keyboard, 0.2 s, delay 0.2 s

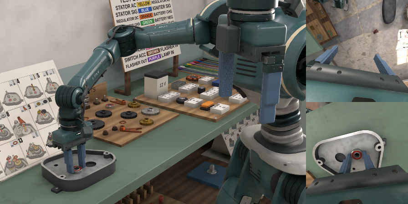R -219 595 1142, 3 100 1, -64 3 -77, 33. L 137 217 626, 0 100 0, 33 0 -95, 110. Base. Camera 635, 0 33 94, 100 0 0

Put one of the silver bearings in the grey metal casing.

R> f3 x32
